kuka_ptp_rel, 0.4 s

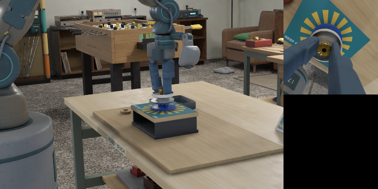R joints 3 25 109 0 46 154, 537 -23 142, 0 0 -100, 40 -92 0, 25. Torso joints 145. Camera -70 -1352 460, 36 91 -22, 93 -37 -4

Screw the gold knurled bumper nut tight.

PTP_REL {A1 0.19, A2 0.03, A3 -0.04, A4 -0.14, A5 0.07, A6 1.06}
GRIP(34.6)
